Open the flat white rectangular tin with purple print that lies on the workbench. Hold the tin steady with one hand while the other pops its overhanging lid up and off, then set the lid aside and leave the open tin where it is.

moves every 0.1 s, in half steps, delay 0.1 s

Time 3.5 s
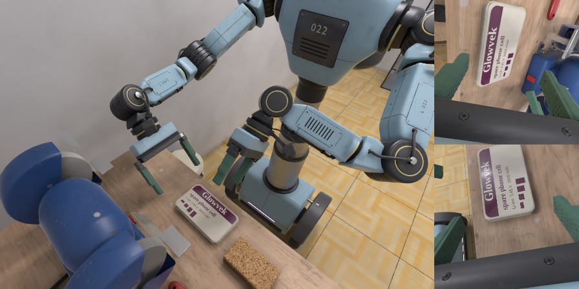C546 R475621338552569450431500428110e483590430 L504617333451571449451429449089e597602337

R516538489 L482520494e489494501
R522546484 L475528490e486488499
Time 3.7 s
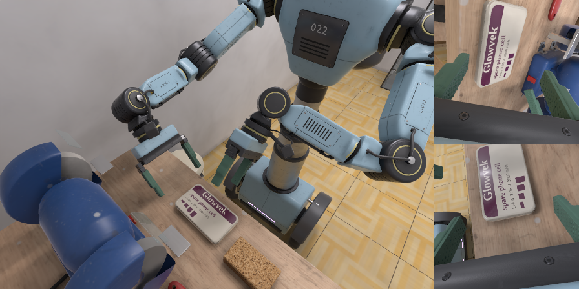C546 R476623337552570450431500428110e483591430 L502618333451571449452429449089e597602338

R522546482500502500500 L473530489500498500500e484488501
R523536480 L476528492e485492503
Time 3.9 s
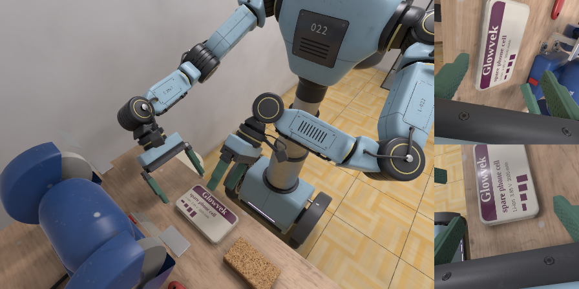C546 R479629335552570451431500428110e485592429 L499622332452571448452429448089e596601337

R522528482 L479524494500498500500e485494503
R518518484 L484518495e488496503
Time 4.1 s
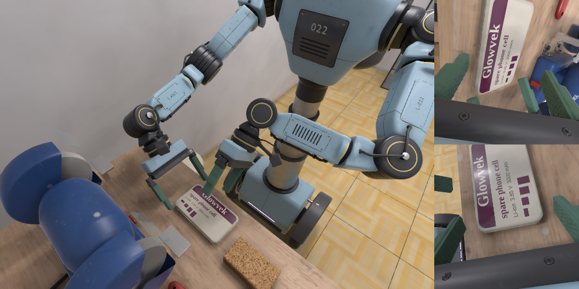C546 R481632333552570450430500428110e487593427 L497625331452571448452429448089e594600338

R513510487 L488514496e492498504
R506502492 Le496498502
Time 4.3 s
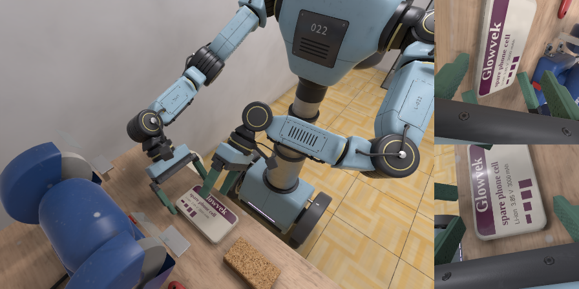C546 R483634331552570450430500428110e489593425 L495627330452571448452429448089e592600338

R504500498
hold
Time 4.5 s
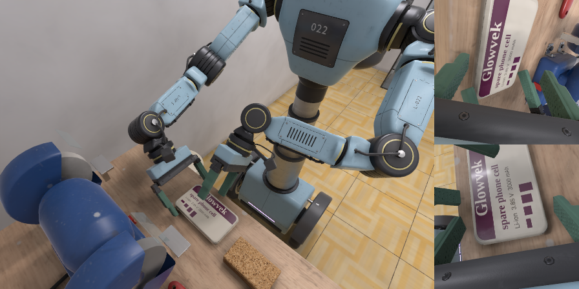C546 R483634330552570450430500428110e490592424 L495627330452571448452429448089e592599338

R500500500500500500460 L499500502
R498500499500500500460
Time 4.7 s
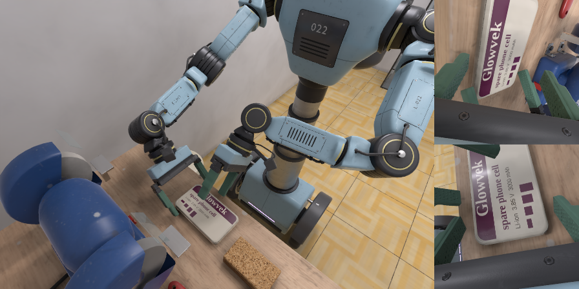C546 R483634331551570450430500428110e490592424 L495627330452571448452429448089e592599338

R500500500500500500460 L500500500
R500500500500500500460
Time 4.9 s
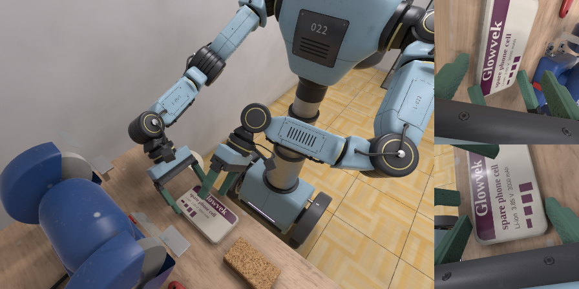C546 R483634330551570450430500428089e490592424 L495627330452571448452429448089e592600338

R500500500500500500490
R500500500500500500490
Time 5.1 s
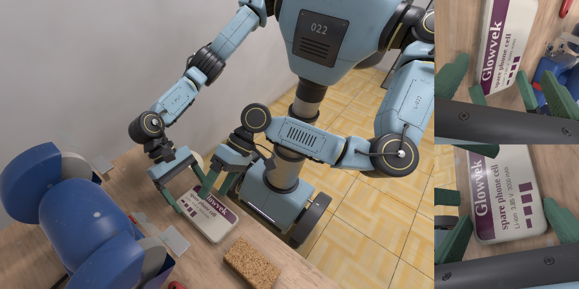C546 R483634330551570450430500428088e490592424 L495627330452571448452429448089e592600338

R500500500500500500490
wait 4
L490506497
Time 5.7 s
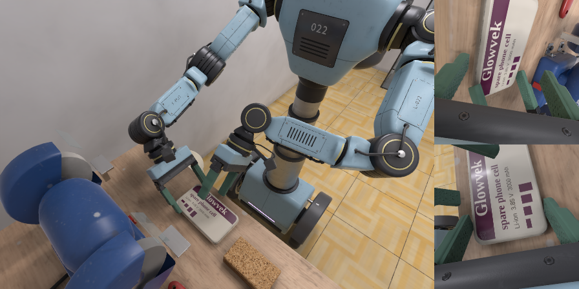C546 R483634330551570450430500428088e490592424 L495627330452571448452429448089e592600338

L481512495
R502500501 L479512494
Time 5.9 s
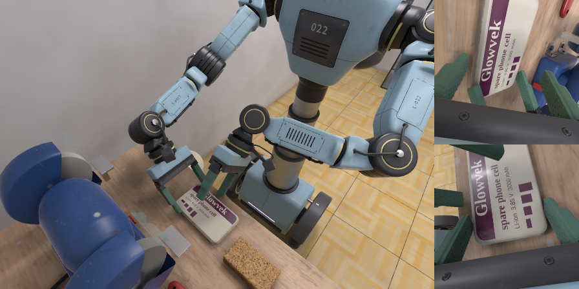C546 R483634330551570450430500428088e490592424 L493628330452571448452429448089e591600339

L483508492
R500498503 L487504490
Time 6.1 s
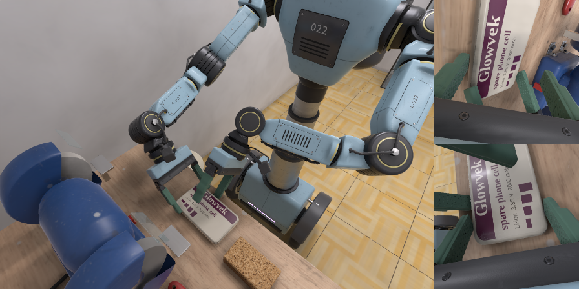C546 R484634331551570450430500428088e490592425 L491629329452571448452429448089e590600340

R500498503 L492502491
R505500504 L491502488
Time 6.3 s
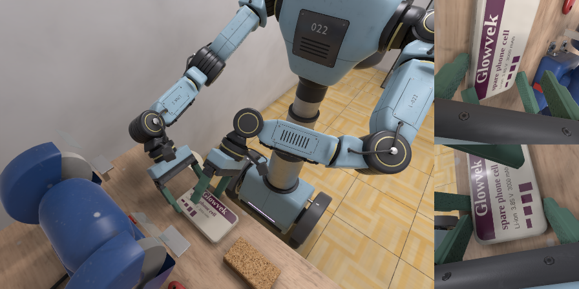C546 R483634331551570450430499429088e490593425 L490629329453571448452430448089e589599340

R506500505 L490502487499498502500
R508498506 L490500487
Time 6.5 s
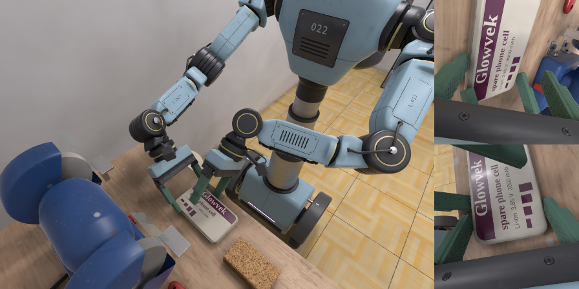C546 R483634331550570449429499429088e489593426 L490629329453572449451431447090e588599340

L491500488
R508498503 L498500493
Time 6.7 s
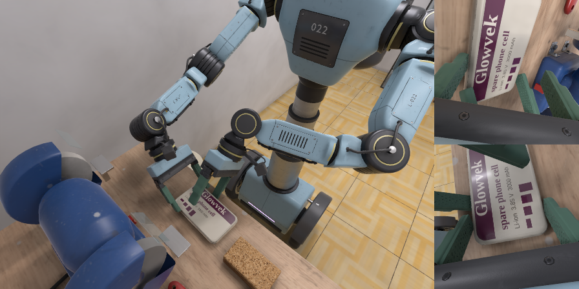C546 R483634331549570448429498430088e489594427 L490630328454573450451432446091e588599340

R504502498 L504500501
R502498497 L504500501
